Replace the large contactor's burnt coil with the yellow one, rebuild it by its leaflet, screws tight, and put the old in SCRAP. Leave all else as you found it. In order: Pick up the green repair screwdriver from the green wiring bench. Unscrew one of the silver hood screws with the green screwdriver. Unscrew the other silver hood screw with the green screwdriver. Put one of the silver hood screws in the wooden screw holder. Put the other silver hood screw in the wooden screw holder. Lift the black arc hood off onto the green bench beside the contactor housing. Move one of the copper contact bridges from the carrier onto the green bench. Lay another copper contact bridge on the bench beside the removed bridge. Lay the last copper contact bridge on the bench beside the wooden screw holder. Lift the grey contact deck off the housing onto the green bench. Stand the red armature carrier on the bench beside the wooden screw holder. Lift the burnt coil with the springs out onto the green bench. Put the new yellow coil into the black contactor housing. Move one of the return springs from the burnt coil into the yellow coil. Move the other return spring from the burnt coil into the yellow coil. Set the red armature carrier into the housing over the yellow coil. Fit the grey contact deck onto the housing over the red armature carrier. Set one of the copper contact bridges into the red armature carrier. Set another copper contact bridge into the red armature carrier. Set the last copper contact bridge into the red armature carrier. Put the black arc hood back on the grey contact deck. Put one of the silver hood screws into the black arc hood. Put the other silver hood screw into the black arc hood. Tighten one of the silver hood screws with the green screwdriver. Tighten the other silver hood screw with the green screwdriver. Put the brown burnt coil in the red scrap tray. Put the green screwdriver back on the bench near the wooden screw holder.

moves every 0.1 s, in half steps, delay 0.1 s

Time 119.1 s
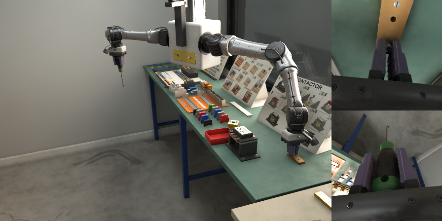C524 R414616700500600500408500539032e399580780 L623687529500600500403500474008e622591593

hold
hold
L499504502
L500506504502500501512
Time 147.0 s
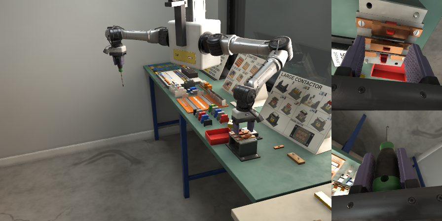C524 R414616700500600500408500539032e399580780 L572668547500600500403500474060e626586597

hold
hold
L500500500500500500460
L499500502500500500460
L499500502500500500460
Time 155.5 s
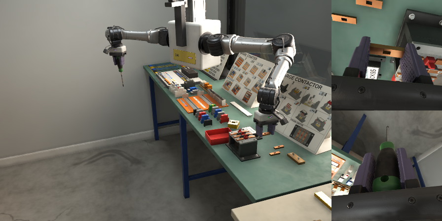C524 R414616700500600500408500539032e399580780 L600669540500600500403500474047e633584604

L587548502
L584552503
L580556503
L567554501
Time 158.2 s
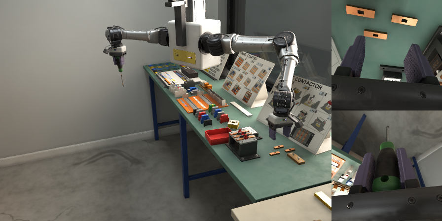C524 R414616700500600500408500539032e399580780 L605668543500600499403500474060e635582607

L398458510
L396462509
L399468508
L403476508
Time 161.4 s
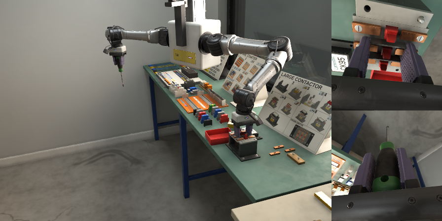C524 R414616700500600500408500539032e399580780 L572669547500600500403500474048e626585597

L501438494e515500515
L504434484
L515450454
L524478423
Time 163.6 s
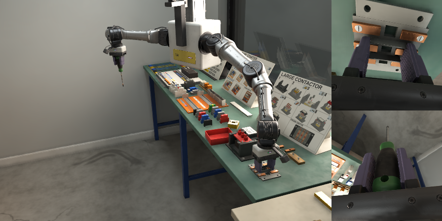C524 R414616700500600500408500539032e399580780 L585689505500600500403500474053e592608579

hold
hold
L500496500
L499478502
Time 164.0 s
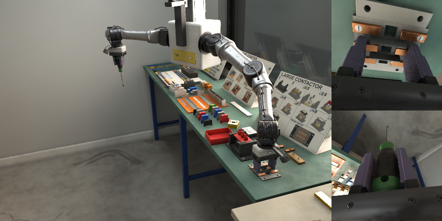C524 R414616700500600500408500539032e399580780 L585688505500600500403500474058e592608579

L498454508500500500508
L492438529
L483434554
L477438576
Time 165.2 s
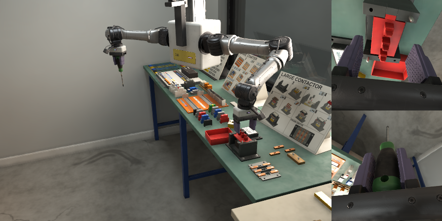C524 R414616700500600500408500539032e399580780 L572663546500600499403500474066e627585598

L498504508
hold
hold
L498516499
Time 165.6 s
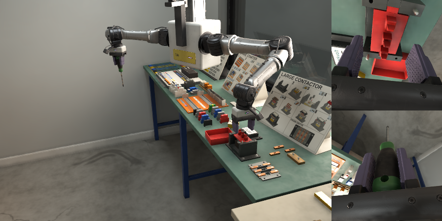C524 R414616700500600500408500539032e399580780 L572664547500600500403500474066e627585598

L498532499
L500540500
L500542500
L500538500
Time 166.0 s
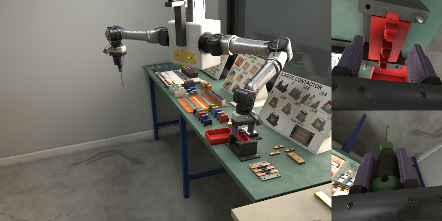C524 R414616700500600500408500539032e399580780 L572671547500600500403500474066e625587596

L500530500
L500518500
L500506500
hold
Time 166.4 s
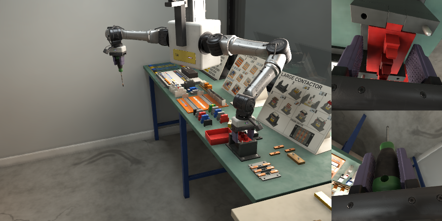C524 R414616700500600500408500539032e399580780 L572676547500600500403500474066e623588594

L500498500500500500460
L500498500500500500460
L500500500500500500460
L500500500500500500460
L500500500500500500460
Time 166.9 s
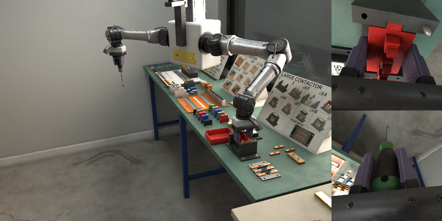C524 R414616700500600500408500539032e399580780 L572676547500600500403500474051e623588595

L500500500500500500490
L500500500500500500490
L500500500500500500490
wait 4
L500480500
L500460500
L500446500
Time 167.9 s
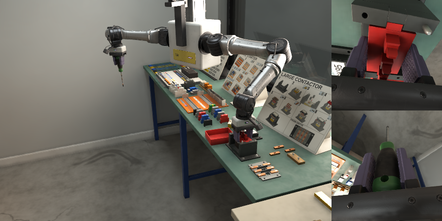C524 R414616700500600500408500539032e399580780 L572673547500600500403500474051e625587596

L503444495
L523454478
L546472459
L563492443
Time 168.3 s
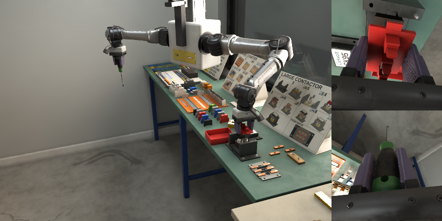C524 R414616700500600500408500539032e399580780 L577662542500600500403500474051e627585598

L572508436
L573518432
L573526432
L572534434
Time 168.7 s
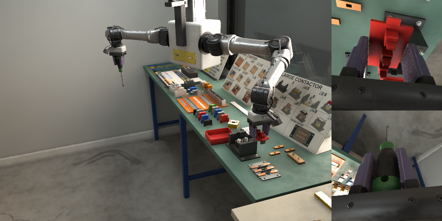C524 R414616700500600500408500539032e399580780 L590665530500600500403500474052e624586595

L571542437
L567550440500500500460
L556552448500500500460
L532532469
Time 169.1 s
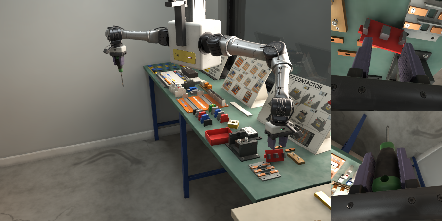C524 R414616700500600500408500539032e399580780 L604674516499600501403499474041e614593588

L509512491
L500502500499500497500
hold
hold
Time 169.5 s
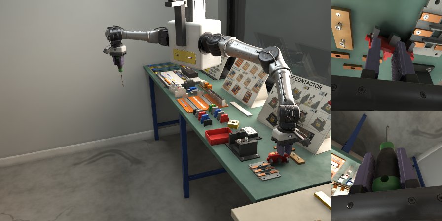C524 R414616700500600500408500539032e399580780 L607677514500600500403500474011e613595587

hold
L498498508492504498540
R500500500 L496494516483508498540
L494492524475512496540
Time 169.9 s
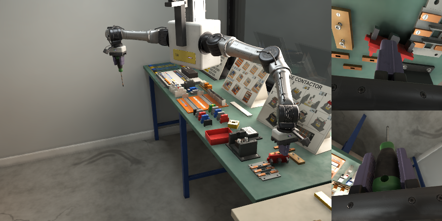C524 R414616700500600500408500539032e399580780 L606676515501600496403500476000e617592589

L492492529467514494540
L488498532463516494540
L490506533464516495540
L490510533467516494540
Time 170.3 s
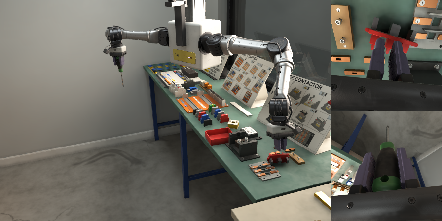C524 R414616700500600500408500539032e399580780 L605676522503595469401499488024e627584598

L489512530469514495540
L491512522475512496540
L493508517483508498540
L496502507491504500533
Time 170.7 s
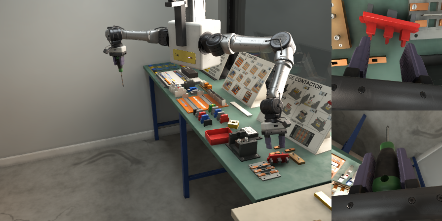C524 R414616700500600500408500539032e399580780 L603678527502588452400500497056e630581602

hold
hold
hold
hold
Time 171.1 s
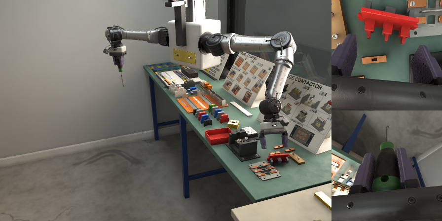C524 R414616700500600500408500539032e399580780 L603678527501587450400500498084e631581602

L502516492498500499500
L501528485
L500532482498500499500
L501528485
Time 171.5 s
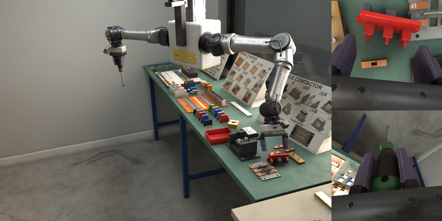C524 R414616700500600500408500539032e399580780 L603683525502586449400500498084e628584599

L502524488
L501520489
hold
L499504497
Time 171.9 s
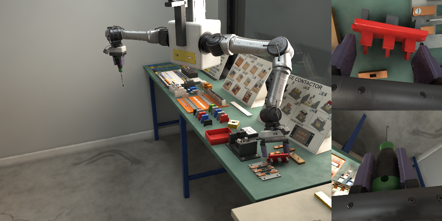C524 R414616700500600500408500539032e399580780 L603687523502586449400501498084e625587596

hold
L500500500500500500460
L500498500500500500460
L500498500500500500460
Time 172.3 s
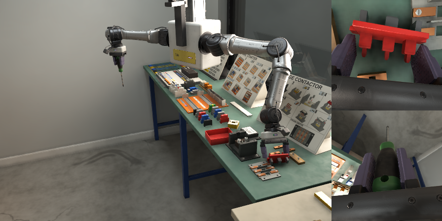C524 R414616700500600500408500539032e399580780 L603687522502586449400501498079e625587596

L500500500500500500460
L500500500500500500460
L500500500500500500490
L500500500500500500490
L500500500500500500490
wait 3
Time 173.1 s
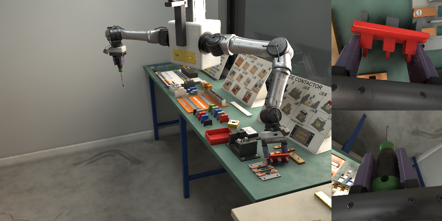C524 R414616700500600500408500539032e399580780 L603687522502586449400501498069e625587596

hold
L501484503501502498500
L503470504505506496500
L507470499514514489500
L511476497523524482500
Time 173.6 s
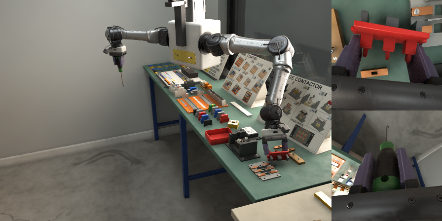C524 R414616700500600500408500539032e399580780 L604682523503588453400505503069e627584597

L512480495532532478500
L513482496535536475500
L510486494535538475500
L511488492536538474500
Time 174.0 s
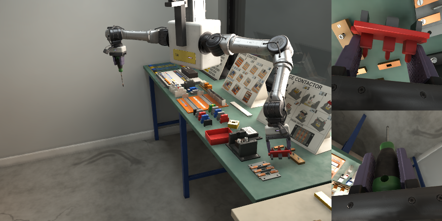C524 R414616700500600500408500539032e399580780 L607678522512597477408519535069e624585595

L512490490536538474500
L512492490536538474500
L512492490536538474500
L510494489536538474500
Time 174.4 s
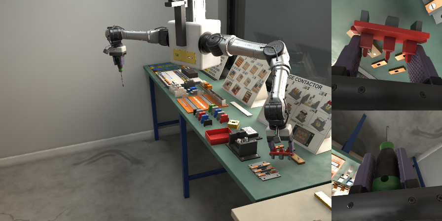C524 R414616700500600500408500539032e399580780 L609676520528596498427522564069e617591590

L510496489536536474500
L509498487537536472500
L509500487537538472500
L506502488534538473500
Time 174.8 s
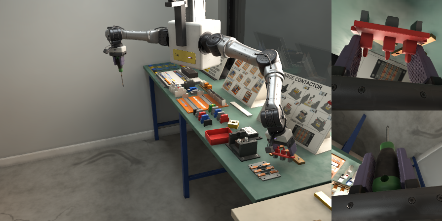C524 R414616700500600500408500539032e399580780 L611676517546588512448515584069e606600583

L506506488533536476500e441532474
L505510487530532477500
L502510488523524482500
L501516494514516489500
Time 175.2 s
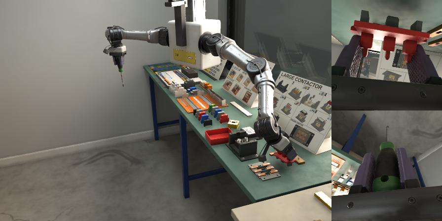C524 R414616700500600500408500539032e399580780 L612678515563576517471502596069e594607579

L503516499
L503514499501502498500
L501508498
hold
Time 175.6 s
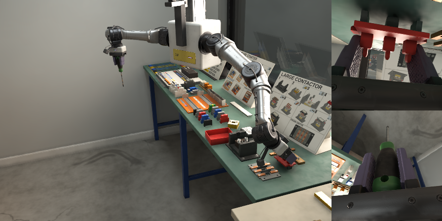C524 R414616700500600500408500539032e399580780 L612681515565574517474500597069e591610579

hold
hold
L500500500
L500502500500500500515
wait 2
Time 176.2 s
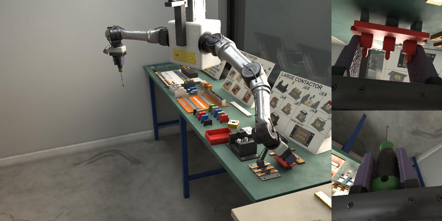C524 R414616700500600500408500539032e399580780 L612681515565574518474500596069e591610579

hold
hold
hold
L500496500
L500476500
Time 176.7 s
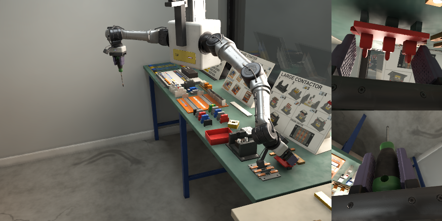C524 R414616700500600500408500539032e399580780 L612681515565574517474500597084e591610579

L500454500
L496436503499496502500
L489430508499488506484
L475436523495472513500
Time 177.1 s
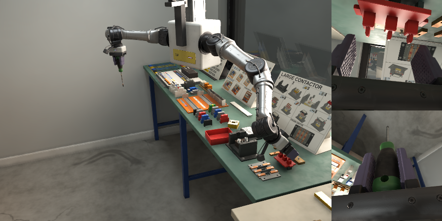C524 R414616700500600500408500539032e399580780 L611671515564575518472501596084e598602580

L458446537491454518500
L443462549485438524500
L431476554481428528500
L426488556476422528500
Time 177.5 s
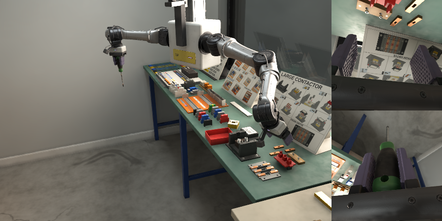C524 R414616700500600500408500539032e399580780 L600660525538587532434502575068e608595584

L426496556472420524500
L426504556468420519500
L427510554465420516500
L431516550468424510500e548478538
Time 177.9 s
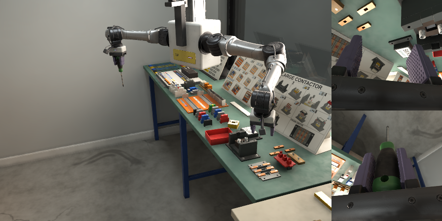C524 R414616700500600500408500539032e399580780 L586660536511596525406502533068e621587592

L439520543469432507500e534490529
L450522535474444502500
L463524528479456501500
L475524518487470500500
